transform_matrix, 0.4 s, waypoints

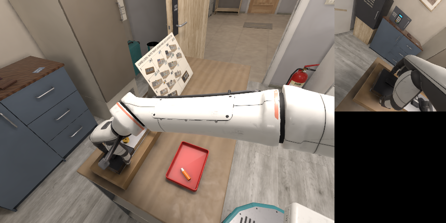R 791 113 75, 1 -1 -100, 99 10 1, 55, tips 22 15 177, 22 118 178, 9 64 89, -14 61 80, -31 59 72. Base. Camera 444 241 581, 41 -58 -70, -85 -53 -7
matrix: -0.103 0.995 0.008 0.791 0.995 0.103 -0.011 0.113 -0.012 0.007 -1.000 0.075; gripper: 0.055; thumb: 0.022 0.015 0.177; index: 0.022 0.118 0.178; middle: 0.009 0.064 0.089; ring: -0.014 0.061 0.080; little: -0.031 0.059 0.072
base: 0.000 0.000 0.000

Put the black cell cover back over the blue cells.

matrix: -0.103 0.995 0.002 0.791 0.995 0.103 -0.014 0.113 -0.014 0.001 -1.000 0.078; gripper: 0.039; thumb: 0.026 0.067 0.165; index: 0.027 0.066 0.165; middle: 0.009 0.064 0.088; ring: -0.014 0.062 0.079
